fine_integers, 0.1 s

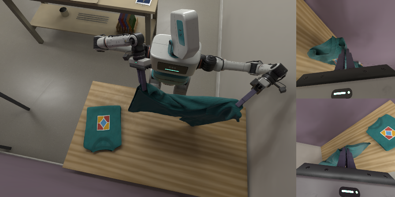R 407 -136 504, 61 25 -75, -38 -74 -55, 3. L 389 382 489, 70 -57 -42, 28 -32 90, 6. Base. Camera 825 -18 1384, -38 -8 -92, -21 98 0
40737,-13642,50410,-24643,7706,-7404,287,38943,38220,48910,18885,8192,6059,582,0,0,0

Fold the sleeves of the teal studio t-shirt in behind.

40333,-13728,50870,-24490,7469,-7736,366,38563,39661,49740,18582,9428,5752,500,-7,0,1
